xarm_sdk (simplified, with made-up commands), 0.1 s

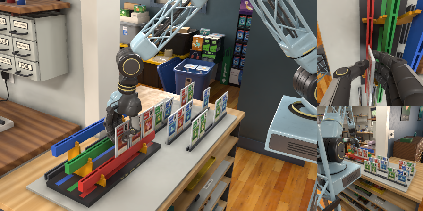R 646 356 162, 9 -1 -100, 99 -8 9, 0, tips 0 -13 175, 30 10 178, 0 10 178, -30 10 178. Base. Camera 92 1245 743, 39 -83 -40, -89 -45 5
arm.set_servo_cartesian([645.7, 355.6, 162.5, 174.9, 0.0, 85.4])
arm.set_gripper_position(0)
arm.move_thumb(0.0, -12.9, 175.3)
arm.move_index(30.3, 10.0, 177.7)
arm.move_middle(0.0, 9.9, 177.9)
arm.move_ring(-30.3, 10.0, 178.0)
base.move(0.0, 0.0, 0.0)

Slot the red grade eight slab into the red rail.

arm.set_servo_cartesian([645.8, 355.9, 157.3, 174.9, 0.0, 85.4])
arm.move_thumb(0.0, 15.9, 159.2)
arm.move_index(30.3, -4.7, 171.1)
arm.move_middle(0.0, -6.9, 170.0)
arm.move_ring(-30.3, -5.8, 171.0)
base.move(-0.1, 0.0, 0.0)
